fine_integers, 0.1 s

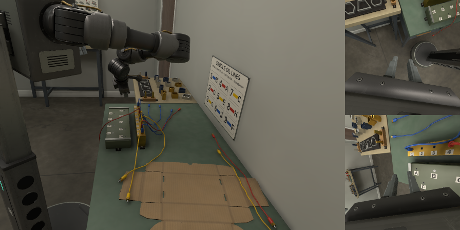R 415 -98 1057, 50 38 -78, -38 -71 -59, 26. L 445 323 1183, 14 -38 -91, -94 -34 0, 27. Base. Camera -322 -956 1496, 72 53 -44, 62 -78 9
41548,-9770,105723,-24376,7274,-5350,2648,44468,32335,118328,23398,-16441,5041,2716,0,0,0

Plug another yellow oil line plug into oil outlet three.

41885,-16607,104925,-22775,11099,-4127,2648,44363,32357,118363,23408,-16448,5046,2716,-5,-1,-4
